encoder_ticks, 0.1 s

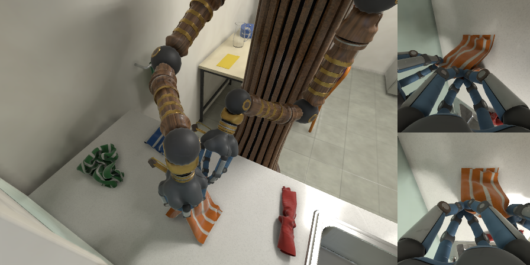R joints 7 58 -67 70 49 -94 -86, 767 64 1075, 7 2 -100, -75 66 -4, 3, tips 0 -9 179, 12 -1 180, -2 13 178, -9 2 180. L joints -22 2 -5 120 -20 -86 71, 646 59 1074, 64 5 -76, -49 -74 -46, 3, tips 0 9 179, 12 1 178, -2 -14 177, -10 -3 179. Torso joints 577. Camera 936 250 1701, -53 -40 -75, -61 79 0
2133,2707,1286,2846,2607,977,1072,3,0,-9,179,12,-1,180,-2,13,178,-9,2,180,1797,2068,1987,3416,1822,1065,2854,3,0,9,179,12,1,178,-2,-14,177,-10,-3,179,577

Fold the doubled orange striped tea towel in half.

2151,2714,1283,2883,2618,960,1101,0,0,7,169,-13,0,164,0,-8,165,17,0,163,1797,2071,1985,3441,1823,1051,2828,0,0,-7,169,-8,0,165,1,6,165,12,0,164,577
